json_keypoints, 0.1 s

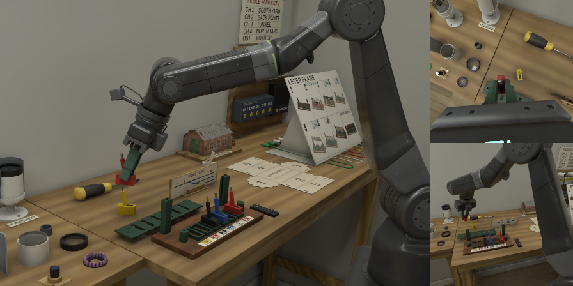R 634 235 121, 32 14 -94, 26 -96 -6, 15. Base. Camera 104 1080 486, 36 -89 -28, -92 -39 8
{"arm": {"points": [595.5, 218.3, 233.6, 629.0, 251.7, 121.9, 638.0, 218.2, 120.0]}, "base": [0.0, 0.0, 0.000]}

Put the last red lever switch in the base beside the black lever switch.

{"arm": {"points": [555.9, 210.8, 257.0, 591.8, 237.1, 145.1, 594.7, 217.4, 143.2]}, "base": [0.0, 0.1, 0.000]}
